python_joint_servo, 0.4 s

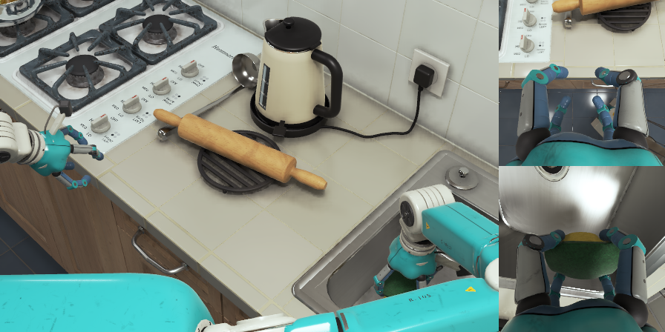R joints 32 95 -56 102 -88 62 90, 351 -540 925, 1 2 -100, -27 96 1, 67, tips 0 -41 124, 41 0 124, 0 40 123, -40 0 124. L joints 81 44 -81 95 -114 41 -11, 568 47 1035, 47 -48 -74, -13 -87 47, 56, tips 0 34 123, 35 0 123, 0 -35 123, -34 0 123. Torso joints 525. Camera -344 -261 1964, 69 0 -72, -1 -100 -1
right.servo_j([0.557, 1.656, -0.984, 1.778, -1.533, 1.086, 1.579])
right.gripper.move(0.067)
right.move_thumb(0.000, -0.041, 0.124)
right.move_index(0.041, 0.000, 0.124)
right.move_middle(0.000, 0.040, 0.123)
right.move_ring(-0.040, 0.000, 0.124)
left.servo_j([1.406, 0.761, -1.416, 1.658, -1.997, 0.723, -0.192])
left.gripper.move(0.056)
left.move_thumb(0.000, 0.034, 0.123)
left.move_index(0.035, 0.000, 0.123)
left.move_middle(0.000, -0.035, 0.123)
left.move_ring(-0.034, 0.000, 0.123)
torso.move(0.525)

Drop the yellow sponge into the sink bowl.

right.servo_j([0.506, 1.575, -1.019, 1.714, -1.606, 1.009, 1.578])
right.gripper.move(0.053)
right.move_thumb(0.000, -0.039, 0.124)
right.move_index(0.038, 0.000, 0.124)
right.move_middle(0.000, 0.037, 0.123)
right.move_ring(-0.036, 0.000, 0.124)
left.move_index(0.035, 0.000, 0.124)
left.move_ring(-0.035, 0.000, 0.124)
